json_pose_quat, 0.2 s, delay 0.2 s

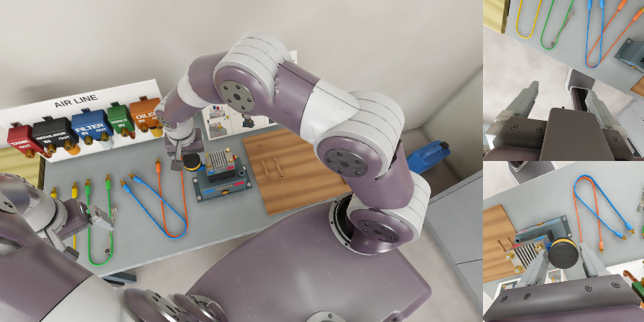R 459 25 225, -1 -1 -100, 38 92 -1, 61. L 352 317 321, 0 0 -100, 0 -100 0, 94. Base. Camera 63 97 906, 41 -25 -88, -52 -85 0
{"right": {"position": [0.459, 0.025, 0.225], "rotation": [0.002, -0.194, -0.981, 0.005], "gripper": 0.061}, "left": {"position": [0.352, 0.317, 0.321], "rotation": [0.001, 1.000, 0.000, -0.001], "gripper": 0.094}, "base": [0.000, 0.000, 0.000]}

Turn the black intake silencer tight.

{"right": {"position": [0.459, 0.025, 0.226], "gripper": 0.057}, "left": {"rotation": [0.000, 1.000, 0.000, 0.000]}}
